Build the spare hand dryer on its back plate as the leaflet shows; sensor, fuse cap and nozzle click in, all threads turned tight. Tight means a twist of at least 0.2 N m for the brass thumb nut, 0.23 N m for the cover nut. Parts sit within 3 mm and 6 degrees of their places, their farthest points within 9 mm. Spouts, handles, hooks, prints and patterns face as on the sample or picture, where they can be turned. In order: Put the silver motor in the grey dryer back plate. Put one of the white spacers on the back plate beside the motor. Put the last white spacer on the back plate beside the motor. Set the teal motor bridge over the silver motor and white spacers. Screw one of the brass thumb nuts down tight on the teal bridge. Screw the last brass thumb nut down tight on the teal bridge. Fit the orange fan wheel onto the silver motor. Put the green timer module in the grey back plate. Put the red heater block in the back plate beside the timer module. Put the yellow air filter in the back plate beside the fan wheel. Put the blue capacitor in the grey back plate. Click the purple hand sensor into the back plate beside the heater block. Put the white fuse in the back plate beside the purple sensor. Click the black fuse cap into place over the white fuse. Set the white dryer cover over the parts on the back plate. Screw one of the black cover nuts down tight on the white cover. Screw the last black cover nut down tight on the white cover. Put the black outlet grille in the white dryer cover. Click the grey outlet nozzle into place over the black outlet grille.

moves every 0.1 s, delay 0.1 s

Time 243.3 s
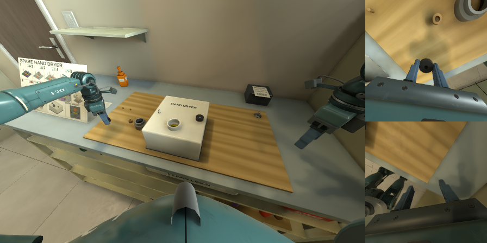C543 R592575308500600500589500546064e635532247 L408606364499600500554500416033e390543292 E501543

L541478497500480499500e508486507
L541478497500480499500e510485509
L541478497500480500500e512488510
L541478497499481500500
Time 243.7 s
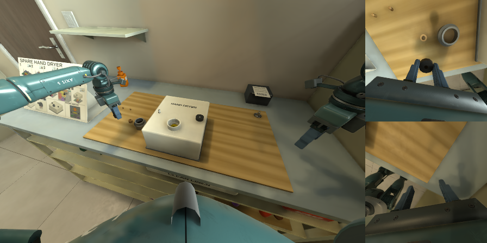C543 R592575308500600500589501547064e635532247 L423598363500600500574500432033e392538294 E501543

L540477497500481499500
L540478497500480499500
L540478497500480500500
L541478497499481500500
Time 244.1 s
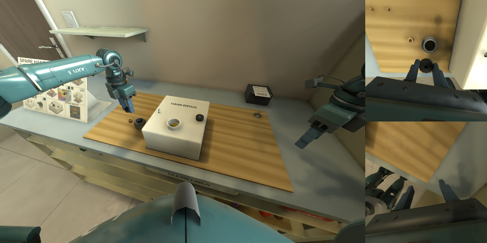C543 R592575308500600500589500547064e635532247 L442587362500600500591500459033e400533300 E501543

L541478497500481500500
L541478497500480499500
L540479496500481499500
L538480497500482500500
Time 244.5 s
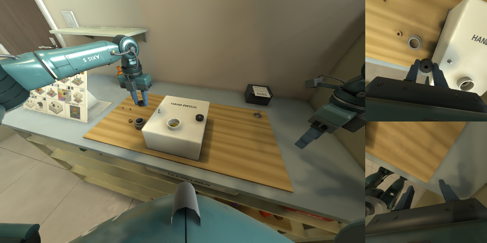C543 R592575308500600500589500547064e635532247 L459578361500600500599500486033e410528305 E501543

L536483497500483500500
L528488498500487500500
L519493499500491499500
L511500499500495499500
